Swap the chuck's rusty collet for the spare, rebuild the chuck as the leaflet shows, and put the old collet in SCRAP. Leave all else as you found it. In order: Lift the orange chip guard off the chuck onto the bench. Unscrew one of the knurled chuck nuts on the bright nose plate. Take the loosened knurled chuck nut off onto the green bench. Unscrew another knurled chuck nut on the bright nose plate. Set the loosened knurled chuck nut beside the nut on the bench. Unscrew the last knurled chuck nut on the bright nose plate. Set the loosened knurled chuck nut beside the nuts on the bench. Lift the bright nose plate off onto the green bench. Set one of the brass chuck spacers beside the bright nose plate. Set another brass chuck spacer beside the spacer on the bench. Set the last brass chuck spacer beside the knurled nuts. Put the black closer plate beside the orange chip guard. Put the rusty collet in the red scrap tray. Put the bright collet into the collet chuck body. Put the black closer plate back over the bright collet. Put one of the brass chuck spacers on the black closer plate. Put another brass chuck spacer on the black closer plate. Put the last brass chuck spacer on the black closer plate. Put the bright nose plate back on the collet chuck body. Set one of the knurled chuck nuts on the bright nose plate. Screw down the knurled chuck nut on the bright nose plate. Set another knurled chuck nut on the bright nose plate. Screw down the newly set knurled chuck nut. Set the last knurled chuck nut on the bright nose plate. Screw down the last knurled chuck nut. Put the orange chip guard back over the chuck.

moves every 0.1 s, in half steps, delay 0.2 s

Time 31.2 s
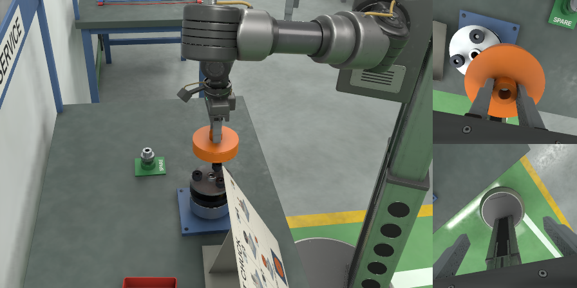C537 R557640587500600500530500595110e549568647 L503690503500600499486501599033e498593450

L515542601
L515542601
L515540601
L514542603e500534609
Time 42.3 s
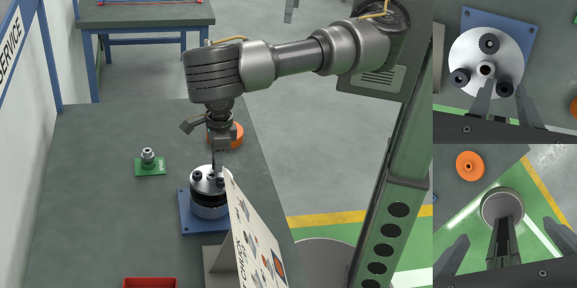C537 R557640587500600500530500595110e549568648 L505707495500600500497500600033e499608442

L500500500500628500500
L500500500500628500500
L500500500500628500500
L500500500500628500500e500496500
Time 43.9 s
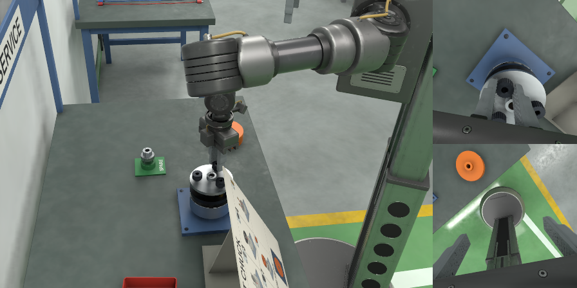C537 R557640587500600500530500595110e549568648 L505707495500600500556500417024e499606443

L502500501500370500500
L502500501500370500500
Re500502500 L502500501500372500500e500500500
L502500501500372500500
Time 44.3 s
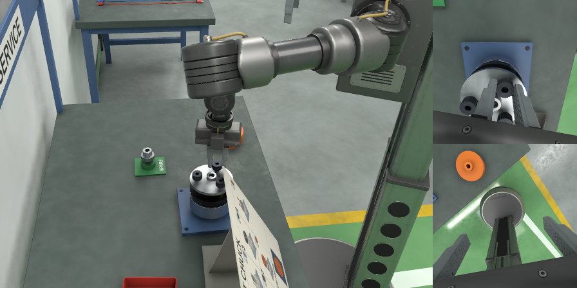C537 R557640587500600500530500595110e549568648 L505707495500600500600500502024e499607443

L502500501500370500500
L502500501500372500500
Re500500500 L502500501500372500500e499500502
L502500501500370500500
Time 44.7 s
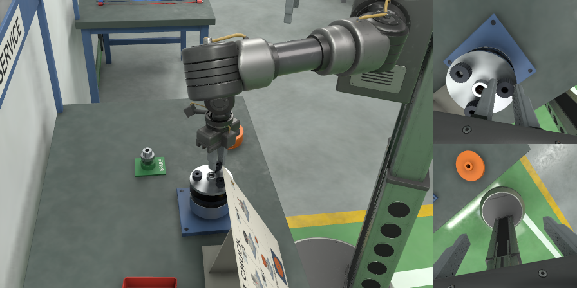C537 R557640587500600500530500595110e549568648 L505707495500600500561500579024e499608442

L502500501500370500500
L502500501500370500500
Re500500500 L502500501500370500500e500502500
L502500501500370500500
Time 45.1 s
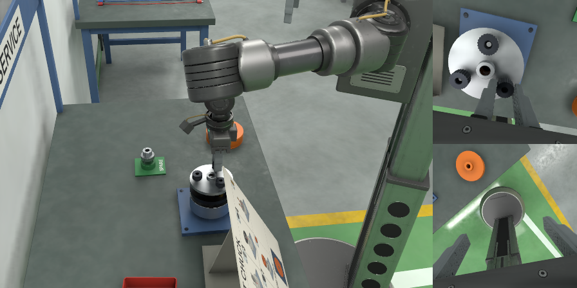C537 R557640587500600500530500595110e549568648 L505707495500600500478500597024e499608442

L502500501500372500500
Re500500500 L502500501500370500500e501502498
L502500501500372500500
L502500501500370500500
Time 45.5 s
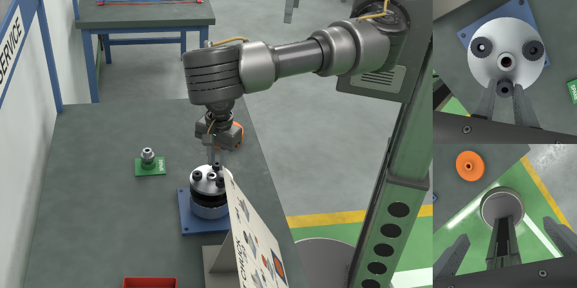C537 R557640587500600500530500595110e549568648 L505707495500600500415500553024e499609442

Re500500500 L501500503500370500500e501502498
L501500503500370500500
L502500501500378500500
L502500501500422500500
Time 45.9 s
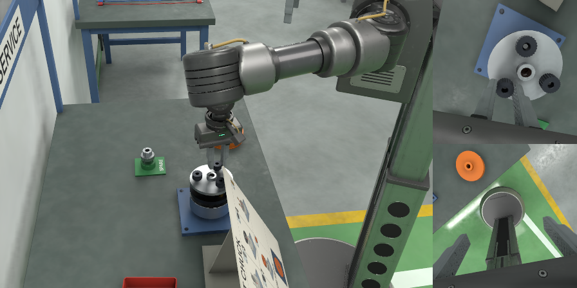C537 R557640587500600500530500595110e549568648 L505707495500600500410500457024e500610441

L502500501500468500500
hold
hold
L501500503500502500514
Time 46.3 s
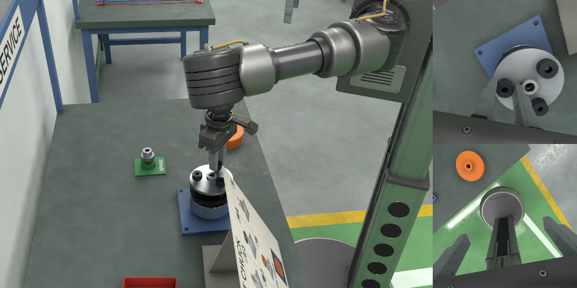C537 R557640587500600500530500595110e549568648 L505707495500600500447500415024e500610441

L501500503500512500509
Re500500500 L501500503500554500500e499494502
L500500500500598500500
L498498499500622500500
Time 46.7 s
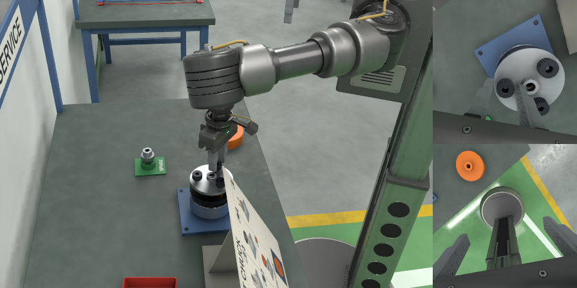C537 R557640587500600500530500595110e549568648 L505707495500600500442500418034e500610441

L501500498500628500500e499496502
L500500500500628500500
L500500500500628500500
L500500500500630500500e498494504
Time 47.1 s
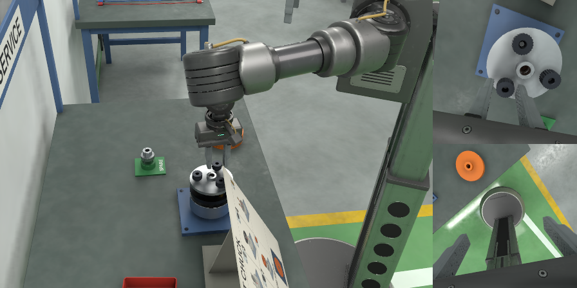C537 R557640587500600500530500595110e549568648 L505707495500600500401500487033e500610441

L501500498500630500500
L500500500500628500500
L500500500500628500500
L500500500500628500500e498494504
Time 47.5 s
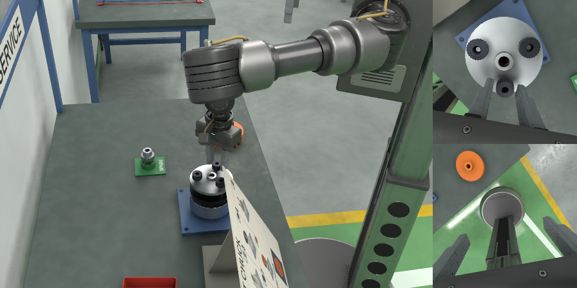C537 R557640587500600500530500595110e549568647 L505707495500600500421500561033e499608442

L500500500500630500500
L499500502500630500500
L502500501500630500500e498494504
L502500501500628500500
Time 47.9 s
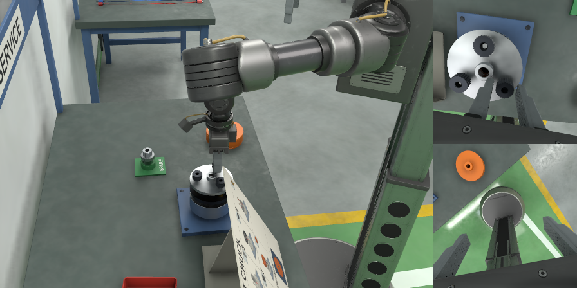C537 R557640587500600500530500595110e549568647 L505707495500600500497500600033e499608443

L500498500500628500500
L500500500500628500500
L501500498500630500500e500494500
L500500500500628500500
